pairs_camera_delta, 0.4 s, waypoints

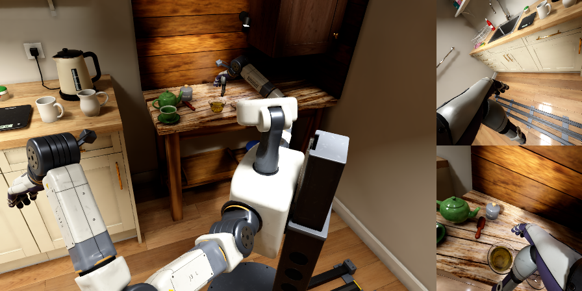R 2 -304 1652, -32 82 47, -27 -56 78, 96, tips 15 -21 118, 21 114 119, 4 116 120, -12 116 116, -28 113 96. L -398 140 704, -4 82 57, 92 25 -31, 96, tips 15 12 123, 21 -106 124, 4 -106 125, -13 -107 122, -28 -104 102. Base. Camera 838, 4 -82 -57

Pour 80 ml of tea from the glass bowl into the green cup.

R: position x=+5 y=+16 z=+36 rotation rx=-0.4 ry=+1.5 rz=+1.4 thumb thumb_x=+0 thumb_y=-1 thumb_z=+0 index index_x=+1 index_y=+0 index_z=+0 middle middle_x=+0 middle_y=-1 middle_z=+0 ring ring_x=+0 ring_y=+0 ring_z=+0 little little_x=+0 little_y=+1 little_z=-1 | L: position x=+0 y=+0 z=+0 | base forward=+0 left=+0 turn_left=+0.0
